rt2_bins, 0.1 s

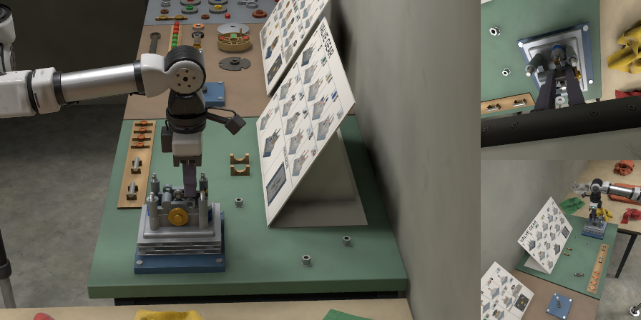R 673 -353 135, 0 0 -100, 1 -100 0, 18. Base. Camera 749 -1532 890, 1 86 -51, 100 -2 -1

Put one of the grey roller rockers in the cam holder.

0 128 128 126 128 128 128 255 128 128 128
